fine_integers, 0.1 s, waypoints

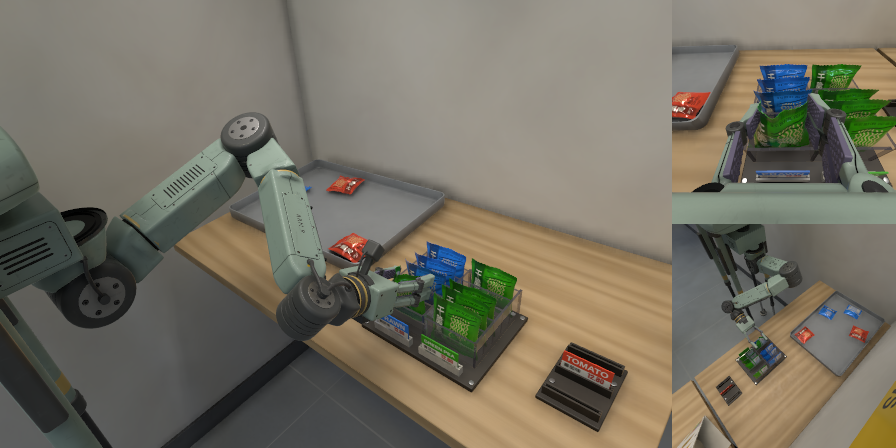R 633 -327 932, 91 1 -42, 0 -100 -2, 57. Base. Camera 157 -702 1438, 56 64 -53, 70 -71 -12
63256,-32663,93186,-26288,187,-16899,5689,0,0,0

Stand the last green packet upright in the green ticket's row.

63099,-32270,91930,-26368,-6,-17044,6994,1,1,2
